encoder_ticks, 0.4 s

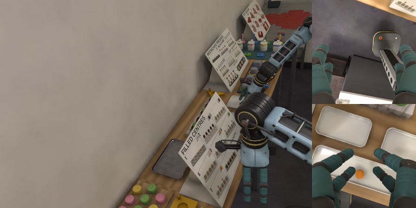R joints 60 97 -94 132 -140 42 -34, 398 -360 936, 51 1 -86, 3 -100 1, 32, tips 19 -24 131, 19 24 131, -19 24 131, -19 -24 131. L joints 152 75 -128 106 110 -108 119, 393 380 1225, 0 0 -100, 0 -100 0, 112, tips 19 66 131, 19 -66 131, -19 -66 131, -19 66 131. Torso joints 785. Base. Camera 427 865 1823, 30 -77 -56, -95 -23 -19
2733,3155,975,3548,459,2522,1656,32,19,-24,131,19,24,131,-19,24,131,-19,-24,131,3777,2905,589,3256,3297,824,3402,112,19,66,131,19,-66,131,-19,-66,131,-19,66,131,785,0,0,2048

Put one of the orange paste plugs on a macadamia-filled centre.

2701,3149,935,3564,355,2501,1728,32,19,-24,131,19,24,131,-19,24,131,-19,-24,131,3777,2906,589,3257,3296,824,3401,112,19,66,131,19,-66,131,-19,-66,131,-19,66,131,785,0,0,2048
